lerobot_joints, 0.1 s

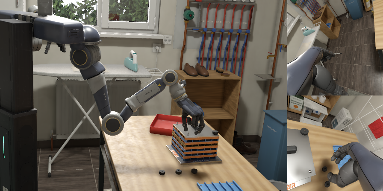R joints 65 30 -23 100 -8 -96 30, 365 -568 175, -1 0 -100, 28 -96 0, 32, tips 15 24 124, 24 70 126, 6 70 125, -10 40 65, -21 39 59. L joints -95 -66 144 125 79 -113 18, 336 357 363, 0 0 -100, -100 0 0, 96, tips 15 12 123, 21 -106 124, 4 -106 125, -13 -107 122, -28 -104 102. Torso joints 657. Base. Camera -905 -1400 746, 72 63 -28, 67 -74 6
{"right_j1.pos": 64.7, "right_j2.pos": 29.8, "right_j3.pos": -23.4, "right_j4.pos": 99.7, "right_j5.pos": -7.9, "right_j6.pos": -95.9, "right_j7.pos": 29.8, "right_grip.pos": 33, "right_thumb_x.pos": 14.7, "right_thumb_y.pos": 23.6, "right_thumb_z.pos": 124.0, "right_index_x.pos": 24.0, "right_index_y.pos": 70.0, "right_index_z.pos": 125.6, "right_middle_x.pos": 6.2, "right_middle_y.pos": 70.3, "right_middle_z.pos": 125.4, "right_ring_x.pos": -9.7, "right_ring_y.pos": 39.5, "right_ring_z.pos": 65.3, "right_little_x.pos": -21.3, "right_little_y.pos": 39.3, "right_little_z.pos": 59.3, "left_j1.pos": -94.5, "left_j2.pos": -66.2, "left_j3.pos": 143.6, "left_j4.pos": 124.6, "left_j5.pos": 79.0, "left_j6.pos": -112.7, "left_j7.pos": 18.5, "left_grip.pos": 100, "left_thumb_x.pos": 15.0, "left_thumb_y.pos": 12.0, "left_thumb_z.pos": 123.1, "left_index_x.pos": 21.1, "left_index_y.pos": -105.7, "left_index_z.pos": 124.2, "left_middle_x.pos": 4.0, "left_middle_y.pos": -106.2, "left_middle_z.pos": 125.3, "left_ring_x.pos": -12.5, "left_ring_y.pos": -106.9, "left_ring_z.pos": 121.5, "left_little_x.pos": -28.1, "left_little_y.pos": -104.4, "left_little_z.pos": 102.2, "t1.pos": 657.3, "forward.pos": 0.0, "left.pos": 0.0, "turn_left.pos": 0.0}

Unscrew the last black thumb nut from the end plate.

{"right_j1.pos": 54.0, "right_j2.pos": 40.2, "right_j3.pos": -22.9, "right_j4.pos": 83.2, "right_j5.pos": -13.9, "right_j6.pos": -96.5, "right_j7.pos": 47.0, "right_grip.pos": 33, "right_thumb_x.pos": 14.8, "right_thumb_y.pos": 23.4, "right_thumb_z.pos": 124.0, "right_index_x.pos": 23.9, "right_index_y.pos": 69.8, "right_index_z.pos": 125.7, "right_middle_x.pos": 6.2, "right_middle_y.pos": 70.8, "right_middle_z.pos": 125.4, "right_ring_x.pos": -9.8, "right_ring_y.pos": 40.5, "right_ring_z.pos": 66.0, "right_little_x.pos": -21.1, "right_little_y.pos": 39.3, "right_little_z.pos": 59.4, "left_j1.pos": -94.5, "left_j2.pos": -66.2, "left_j3.pos": 143.7, "left_j4.pos": 124.6, "left_j5.pos": 79.1, "left_j6.pos": -112.8, "left_j7.pos": 18.5, "left_grip.pos": 100, "left_thumb_x.pos": 15.0, "left_thumb_y.pos": 12.0, "left_thumb_z.pos": 123.1, "left_index_x.pos": 21.1, "left_index_y.pos": -105.7, "left_index_z.pos": 124.2, "left_middle_x.pos": 4.0, "left_middle_y.pos": -106.2, "left_middle_z.pos": 125.3, "left_ring_x.pos": -12.5, "left_ring_y.pos": -106.9, "left_ring_z.pos": 121.5, "left_little_x.pos": -28.1, "left_little_y.pos": -104.4, "left_little_z.pos": 102.2, "t1.pos": 657.4, "forward.pos": -0.1, "left.pos": 0.1, "turn_left.pos": 0.0}
